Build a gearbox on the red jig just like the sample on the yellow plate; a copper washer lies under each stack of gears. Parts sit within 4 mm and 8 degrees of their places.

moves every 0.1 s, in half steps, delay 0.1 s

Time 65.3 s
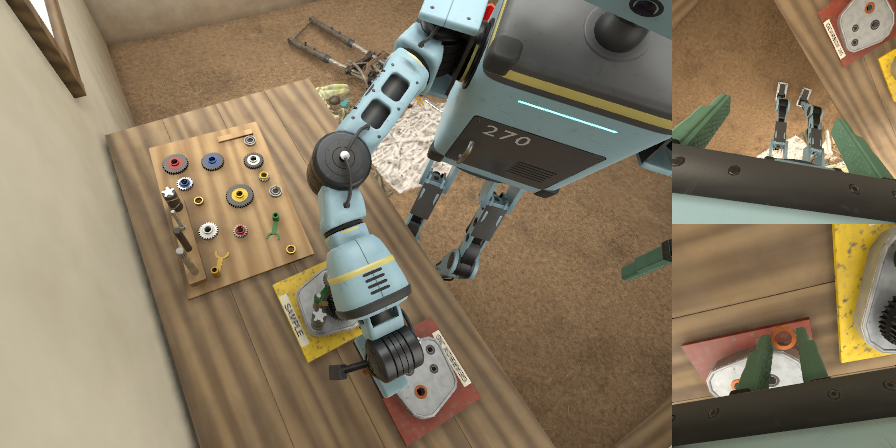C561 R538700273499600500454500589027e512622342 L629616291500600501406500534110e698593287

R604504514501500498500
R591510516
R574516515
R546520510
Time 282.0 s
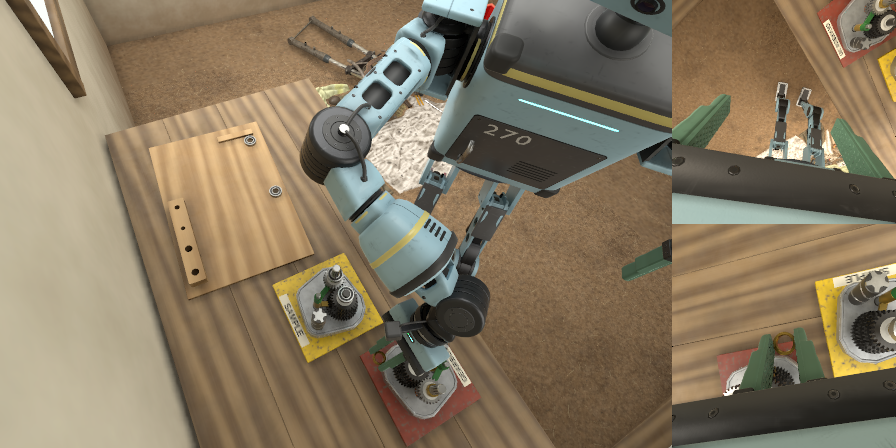C561 R540677274456587477454500589023e513611340 L630616291501600501406500534110e699593287

R587500492
R571508496
R546514497
R522514498
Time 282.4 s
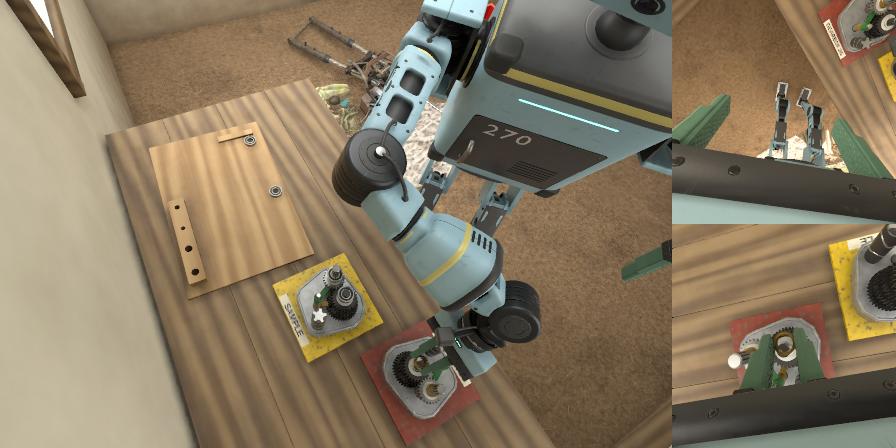C561 R555678273456587477453500589023e522612335 L630616291501600501406500534110e699593287

R509510499
hold
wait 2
R498504499
R498510499
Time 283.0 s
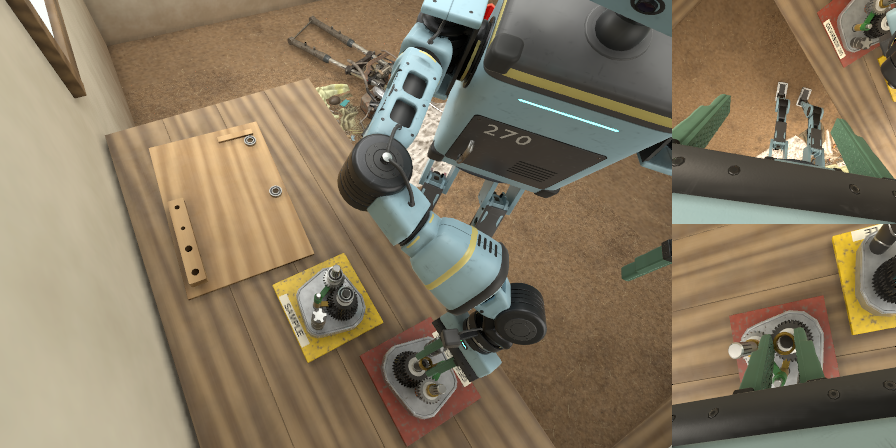C561 R557679273456587477454500589023e525614334 L630616291500600501406500534110e699593287

R498514499
R501516498
R501514498
R500510500
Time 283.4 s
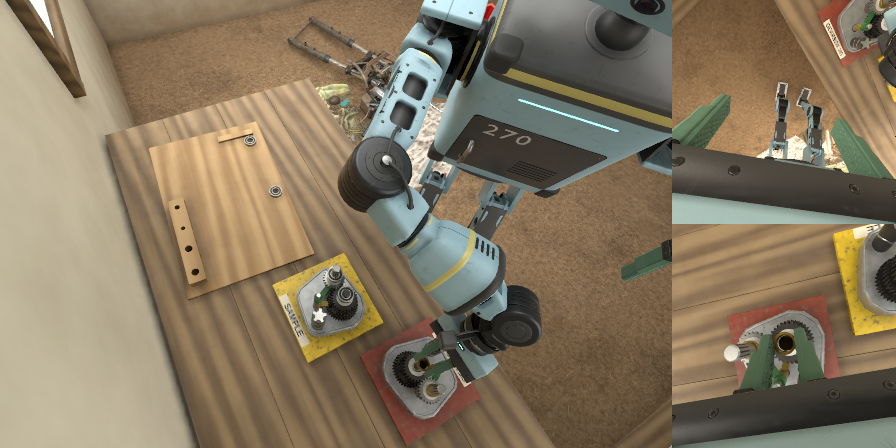C561 R557682272456587477454500589023e525616334 L629616291500600501406500534110e699593287

hold
hold
hold
R500506500
R500512500
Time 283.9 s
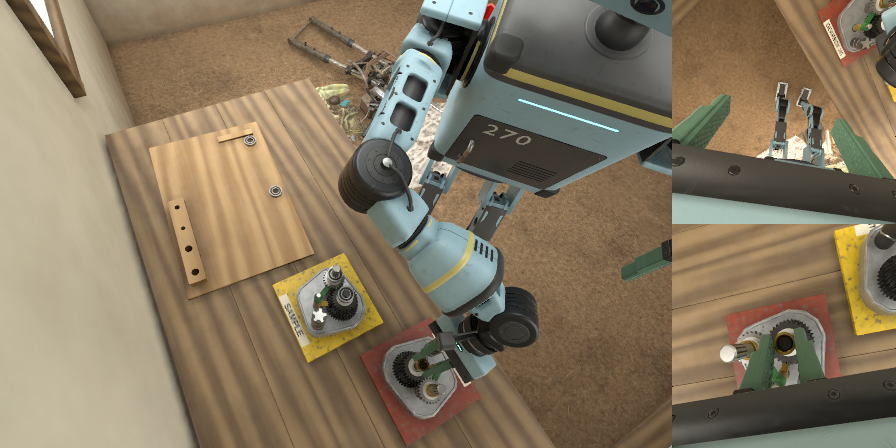C561 R557683272456587477454500589023e525616334 L630616291500600501406500534110e699593287

R500520500
R500522500
R500518500
R501510498
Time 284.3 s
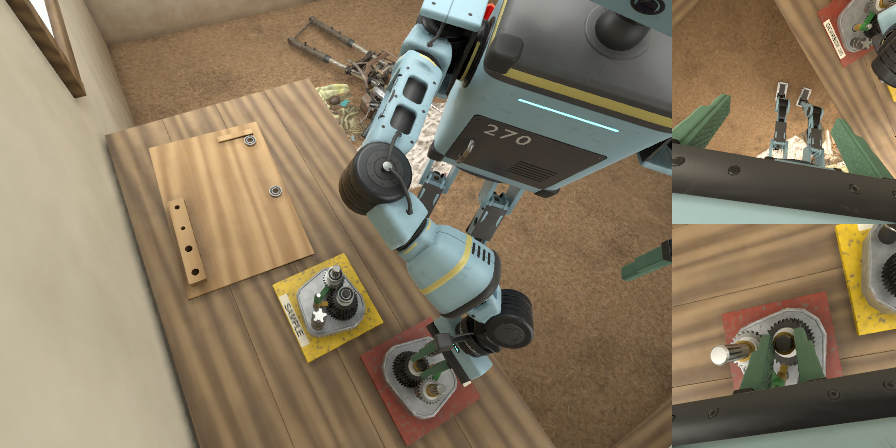C561 R557687273456587477454500589023e526618334 L630616291500600501406500534110e699593287

R501506498
hold
hold
hold
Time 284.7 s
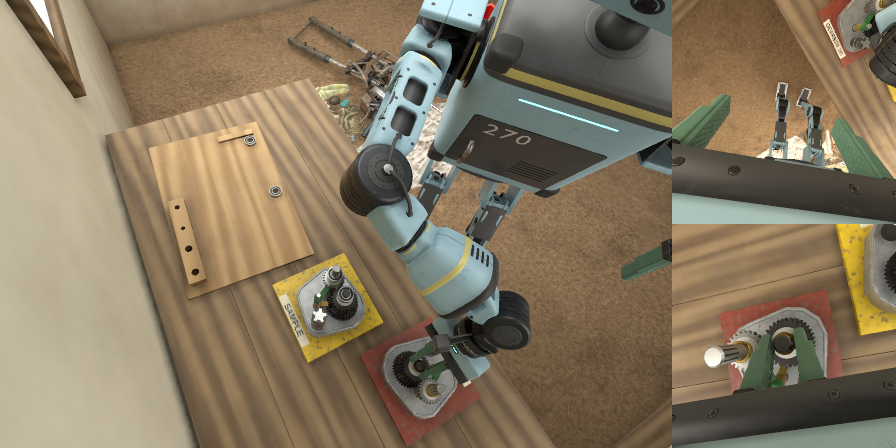C561 R557689273456587477454500589023e526619334 L629616291500600501406500534110e699593287

R500500500500500500510
R500496500
R501484498
R500470500e496476498
R497446507
